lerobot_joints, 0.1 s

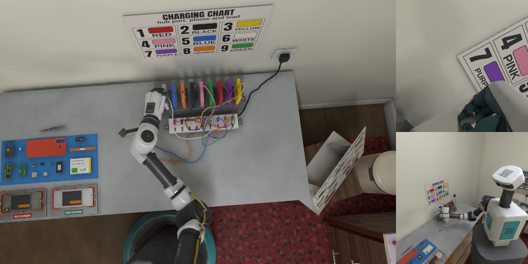R joints 13 28 83 -32 -60 44, 498 -553 986, 8 -58 -81, 73 -53 44, 0, tips 6 54 117, 14 70 127, 7 46 63, -10 43 56, -22 42 51. Torso joints 430. Base. Camera 165 -430 2091, 13 -11 -99, -70 -71 -1
{"j1.pos": 12.6, "j2.pos": 27.5, "j3.pos": 82.8, "j4.pos": -32.5, "j5.pos": -60.1, "j6.pos": 44.1, "grip.pos": 0, "thumb_x.pos": 6.5, "thumb_y.pos": 53.7, "thumb_z.pos": 116.6, "index_x.pos": 14.2, "index_y.pos": 70.2, "index_z.pos": 127.1, "middle_x.pos": 6.6, "middle_y.pos": 45.6, "middle_z.pos": 63.1, "ring_x.pos": -9.8, "ring_y.pos": 43.2, "ring_z.pos": 55.7, "little_x.pos": -21.6, "little_y.pos": 42.2, "little_z.pos": 51.1, "t1.pos": 430.3, "forward.pos": 0.0, "left.pos": 0.0, "turn_left.pos": 0.0}

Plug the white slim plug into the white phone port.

{"j1.pos": 12.6, "j2.pos": 27.3, "j3.pos": 80.6, "j4.pos": -31.0, "j5.pos": -59.6, "j6.pos": 44.0, "grip.pos": 0, "thumb_x.pos": 19.2, "thumb_y.pos": 76.3, "thumb_z.pos": 102.9, "index_x.pos": 24.6, "index_y.pos": 16.8, "index_z.pos": 99.2, "middle_x.pos": 6.7, "middle_y.pos": 44.9, "middle_z.pos": 62.7, "ring_x.pos": -9.9, "ring_y.pos": 43.2, "ring_z.pos": 55.3, "little_x.pos": -21.2, "little_y.pos": 42.3, "little_z.pos": 51.2, "t1.pos": 429.8, "forward.pos": 0.1, "left.pos": 0.0, "turn_left.pos": 0.0}
